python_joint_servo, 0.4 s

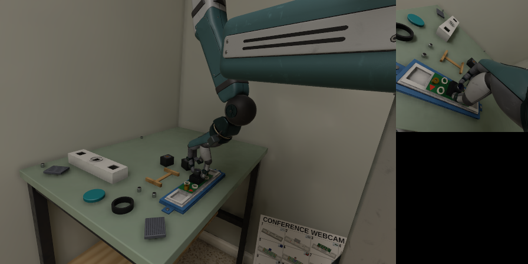R joints -9 73 139 -69 -3, 346 61 857, 1 -3 -100, 98 20 0, 15, tips 15 25 124, 15 68 125, 6 43 74. Torso joints 837. Base. Camera -107 387 1133, 79 -55 -26, -55 -83 8
arm.servo_j([-0.165, 1.270, 2.432, -1.211, -0.052])
arm.gripper.move(0.015)
arm.move_thumb(0.015, 0.025, 0.124)
arm.move_index(0.015, 0.068, 0.125)
arm.move_middle(0.006, 0.043, 0.074)
torso.move(0.837)
base.move(0.000, 0.000, 0.000)

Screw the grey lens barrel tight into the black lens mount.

arm.servo_j([-0.192, 1.270, 2.439, -1.236, -0.277])
arm.gripper.move(0.010)
arm.move_thumb(0.015, 0.029, 0.125)
arm.move_index(0.015, 0.064, 0.126)
arm.move_middle(0.006, 0.043, 0.073)
